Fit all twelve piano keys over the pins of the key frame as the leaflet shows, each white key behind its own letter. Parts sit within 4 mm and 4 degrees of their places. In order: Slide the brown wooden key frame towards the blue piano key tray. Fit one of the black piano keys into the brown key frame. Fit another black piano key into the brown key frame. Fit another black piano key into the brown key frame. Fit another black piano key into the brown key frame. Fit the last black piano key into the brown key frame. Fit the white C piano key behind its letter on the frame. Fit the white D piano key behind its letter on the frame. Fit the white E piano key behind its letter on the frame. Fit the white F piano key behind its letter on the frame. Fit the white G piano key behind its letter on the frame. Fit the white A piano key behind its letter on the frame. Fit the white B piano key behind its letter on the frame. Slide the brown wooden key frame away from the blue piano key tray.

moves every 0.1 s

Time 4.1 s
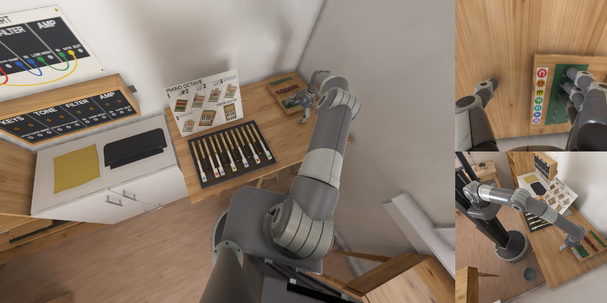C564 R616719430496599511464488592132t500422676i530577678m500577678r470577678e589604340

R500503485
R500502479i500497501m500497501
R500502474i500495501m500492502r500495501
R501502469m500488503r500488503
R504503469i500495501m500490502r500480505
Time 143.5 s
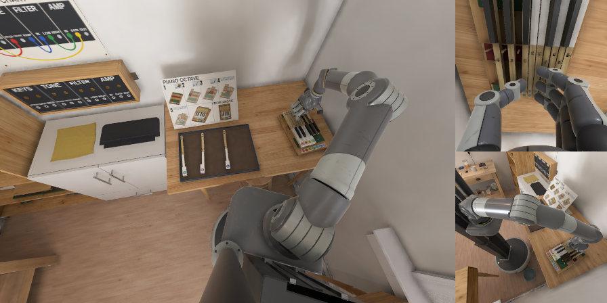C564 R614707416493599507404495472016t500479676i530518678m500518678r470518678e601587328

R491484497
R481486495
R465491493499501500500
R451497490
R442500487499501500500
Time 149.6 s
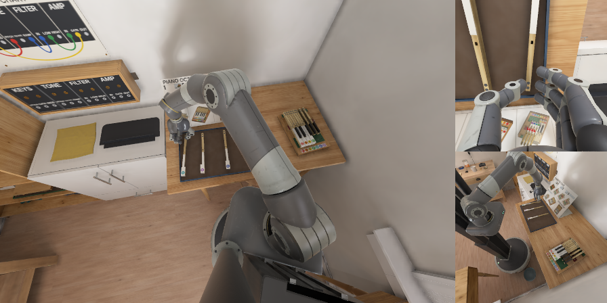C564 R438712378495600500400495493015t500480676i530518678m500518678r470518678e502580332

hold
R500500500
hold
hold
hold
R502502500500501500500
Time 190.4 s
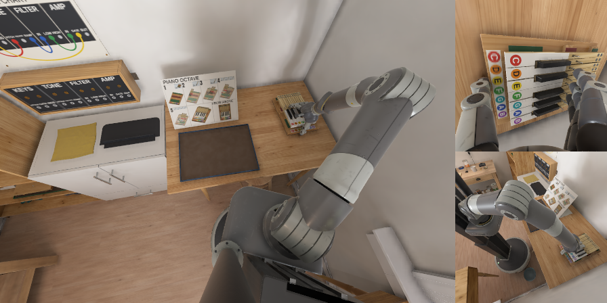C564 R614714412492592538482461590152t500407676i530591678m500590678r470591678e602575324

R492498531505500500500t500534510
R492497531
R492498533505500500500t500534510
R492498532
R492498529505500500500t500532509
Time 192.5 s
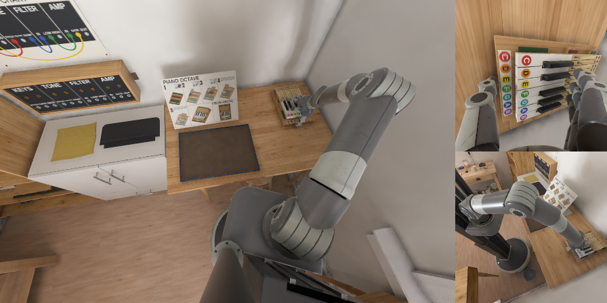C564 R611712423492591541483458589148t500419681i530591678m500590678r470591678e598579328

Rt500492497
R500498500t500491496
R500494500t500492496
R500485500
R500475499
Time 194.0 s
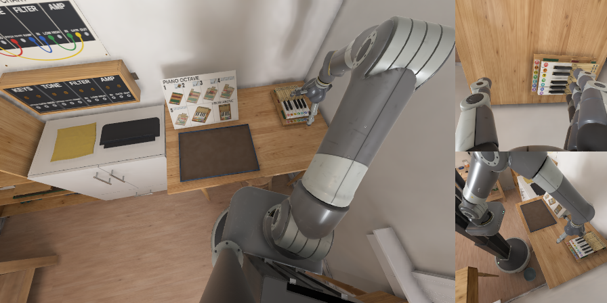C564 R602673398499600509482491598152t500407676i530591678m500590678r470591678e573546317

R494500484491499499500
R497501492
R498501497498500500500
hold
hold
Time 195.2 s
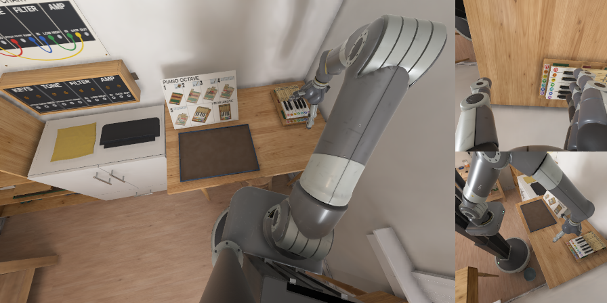C564 R600673393499600501482499598152t500407676i530591678m500590678r470591678e571546318

done
